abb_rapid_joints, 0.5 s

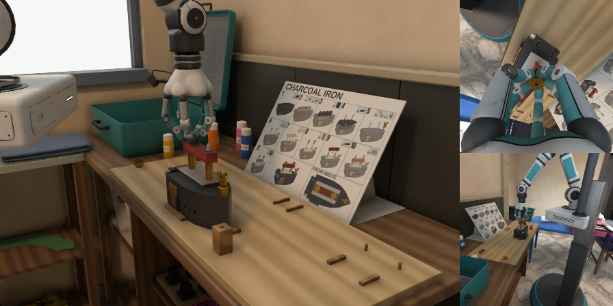R joints -30 18 129 -1 33 29, 406 202 189, 0 -1 -100, 100 4 0, 21, tips 0 -19 145, 16 -9 146, 15 11 146, -6 17 145, -18 0 146. Torso joints 768. Base. Camera 398 -746 428, 10 95 -29, 99 -10 -1
MoveAbsJ [-30.4,17.8,129.2,-0.7,32.8,28.6], vmax, fine, tool0;
g_MoveTo 20.7;
Set_thumb [0.0,-18.8,145.3];
Set_index [16.3,-8.6,146.3];
Set_middle [15.1,10.7,145.9];
Set_ring [-5.8,16.9,145.3];
Set_little [-18.4,-0.2,145.7];
Set_torso [768.2];
Set_base [0.0,0.0,0.0];

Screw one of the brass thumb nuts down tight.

MoveAbsJ [-30.5,17.6,129.3,-1.2,33.1,67.1], vmax, fine, tool0;
g_MoveTo 5.4;
Set_thumb [0.0,-4.2,137.2];
Set_index [-4.5,9.1,130.7];
Set_middle [-10.5,1.3,132.0];
Set_ring [-1.9,-10.3,129.7];
Set_little [9.2,-7.8,129.7];
